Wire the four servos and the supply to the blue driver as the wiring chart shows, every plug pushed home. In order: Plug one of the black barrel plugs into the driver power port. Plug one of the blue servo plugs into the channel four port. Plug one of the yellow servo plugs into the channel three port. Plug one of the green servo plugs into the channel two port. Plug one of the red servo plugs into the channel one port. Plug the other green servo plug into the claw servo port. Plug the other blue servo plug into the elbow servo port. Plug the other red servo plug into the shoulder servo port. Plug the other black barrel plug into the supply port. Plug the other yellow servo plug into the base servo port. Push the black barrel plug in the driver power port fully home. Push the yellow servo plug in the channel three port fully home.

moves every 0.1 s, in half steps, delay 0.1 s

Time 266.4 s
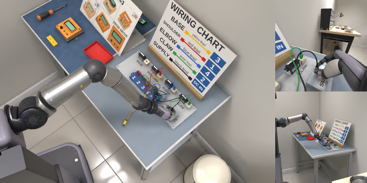C565 R554805370556570544564498423003t512528604i513549605m505538553r491536547e468719376

R499498502t502514496
R498504501502500499500
R498506499
R498508499
R498508501
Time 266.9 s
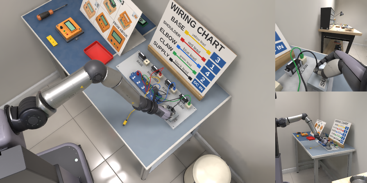C565 R554806370556569546564499423003t513528604i513548605m505538553r491536547e468719375

R498510501
hold
hold
hold
R496506499501500496500
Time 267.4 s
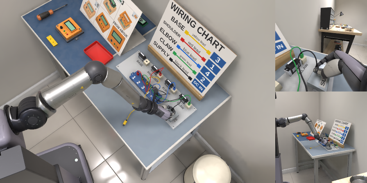C565 R554807370557569546564499423003t514528605i513548605m505538553r491536547e469720375

R494506498504500493500
Rt498513495
hold
hold
hold
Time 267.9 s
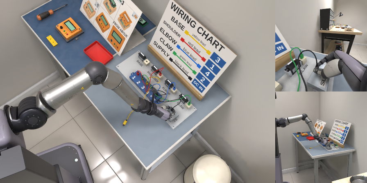C565 R554807370559566547564498423003t514528604i513548605m505538553r491536547e469721375

hold
R497510503496500499500t501520492i504481491
R497514503495500496500t501524490i504477489
Ri505477488
R498512501
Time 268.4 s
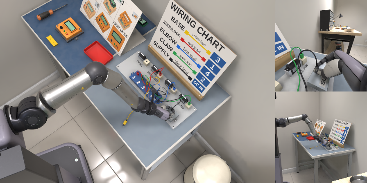C565 R554807371560565546564496423002t514528604i514548605m505538553r491536547e469721375

Rt501524489
hold
hold
hold
R498516501500500500500t500526488i505475487
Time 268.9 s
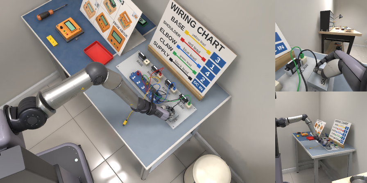C565 R554808371560565546564495423002t514529604i513548605m505538553r491536547e469722375

R496520501501500498500t500527488
R496522499502500499500
hold
hold
R498512501499500502500
